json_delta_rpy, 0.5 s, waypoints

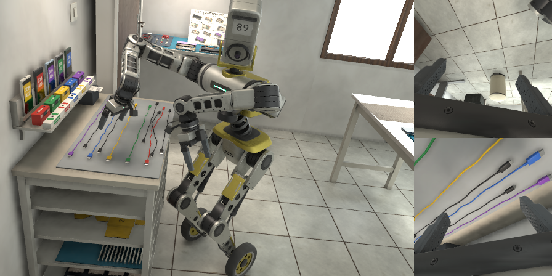R 481 -239 126, 12 -40 -91, 96 29 0, 110. L 379 188 126, -12 40 -91, -96 -29 0, 110. Base. Camera 1213 970 792, -66 -60 -45, -71 69 13

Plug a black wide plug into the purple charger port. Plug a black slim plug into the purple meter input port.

{"right": {"position": {"x": -0.3, "y": -0.4, "z": 0.0}}, "left": {"position": {"x": 0.4, "y": -0.9, "z": 0.1}, "rotation": {"roll": 0.0, "pitch": -0.1, "yaw": 0.0}}, "base": {"forward": 0.0, "left": 0.0, "turn_left": -17.6}}
